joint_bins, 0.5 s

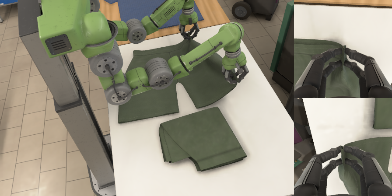R joints 3 3 79 33 130 132 -43, 598 -226 121, 17 -3 -98, -97 15 -17, 0, tips 18 -7 144, 18 9 143, -18 10 144, -18 -7 143. L joints 0 11 46 63 105 165 -84, 564 199 71, 3 0 -100, 99 -15 3, 1, tips 19 9 144, 18 -8 143, -18 -8 144, -18 9 144. Torso joints 664. Base. Camera 65 -993 1064, 11 65 -75, 94 -31 -13

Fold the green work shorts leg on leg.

121 50 168 222 98 157 109 0 128 128 128 128 128 128 128 128 128 128 128 128 133 74 200 126 134 128 126 0 128 128 128 128 128 128 128 128 128 128 128 128 126 128 128 128
